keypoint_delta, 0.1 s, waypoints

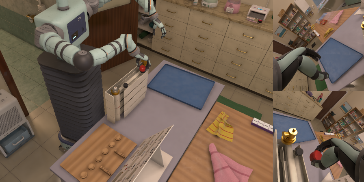R 68 817 1052, 0 100 -1, 100 0 -5, 26, tips 10 20 104, 20 57 105, 6 59 105. L 182 793 1389, 0 100 0, -86 1 51, 50, tips 13 -9 105, 20 -71 106, 6 -71 106. Base. Camera 1968, 3 69 72, 100 -4 0

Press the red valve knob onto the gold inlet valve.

R517476567514499496485499506t505535485i497482493m498480492 L500500500497500504504500498t500500500i500500500m500500500 B500500500
